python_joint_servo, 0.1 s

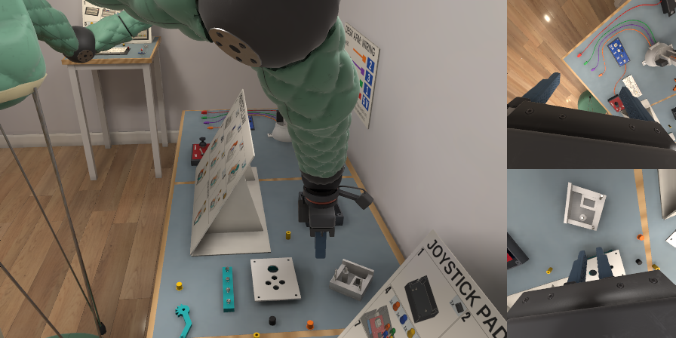R joints 60 89 -106 112 -117 47 -96, 454 -632 897, 5 -4 -100, -75 -66 -1, 19. L joints 45 18 -24 82 33 -115 22, 905 236 1120, 2 1 -100, 0 -100 -1, 110. Torso joints 934. Base. Camera -167 -1056 1503, 62 62 -49, 71 -70 0
right.servo_j([1.050, 1.548, -1.850, 1.954, -2.041, 0.828, -1.673])
right.gripper.move(0.019)
left.servo_j([0.779, 0.317, -0.425, 1.428, 0.570, -2.012, 0.386])
left.gripper.move(0.110)
torso.move(0.934)
base.move(0.000, 0.000, 0.000)

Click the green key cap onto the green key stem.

right.servo_j([1.017, 1.615, -1.856, 1.952, -2.013, 0.778, -1.719])
left.servo_j([0.780, 0.317, -0.425, 1.425, 0.570, -2.011, 0.385])
